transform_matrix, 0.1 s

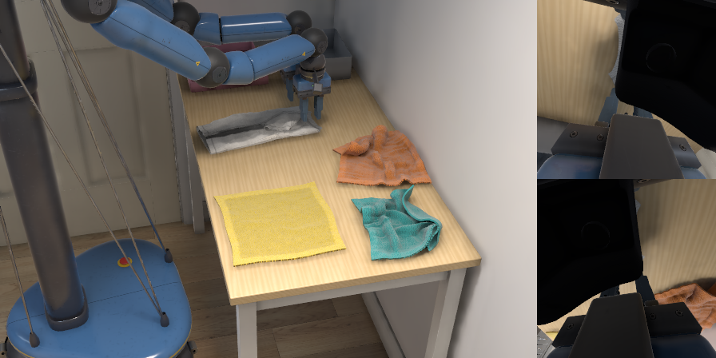R 646 -53 59, 0 0 -100, 100 -3 0, 30. L 651 66 59, 0 0 -100, -100 3 0, 30. Base. Camera -22 -1614 1093, 26 76 -60, 94 -33 0
right matrix: 0.034 0.999 0.000 0.646 0.999 -0.034 -0.002 -0.053 -0.002 0.000 -1.000 0.059; gripper: 0.030
left matrix: -0.031 -1.000 0.003 0.651 -1.000 0.031 0.003 0.066 -0.003 -0.003 -1.000 0.059; gripper: 0.030
base: 0.000 0.000 0.000

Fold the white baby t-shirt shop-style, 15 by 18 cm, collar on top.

right matrix: 0.034 0.999 0.002 0.646 0.999 -0.034 -0.001 -0.053 -0.001 0.002 -1.000 0.056
left matrix: -0.031 -1.000 0.004 0.651 -1.000 0.031 0.002 0.067 -0.003 -0.004 -1.000 0.057
